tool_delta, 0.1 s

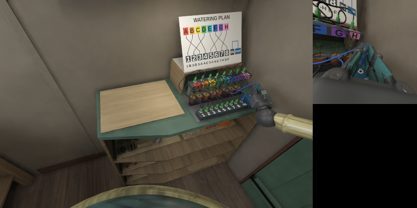R 577 508 649, 25 0 97, 97 1 -25, 10. Base. Camera 1509, 0 70 72, 100 0 0

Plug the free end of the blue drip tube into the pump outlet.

R493503500500500500490 B500500500
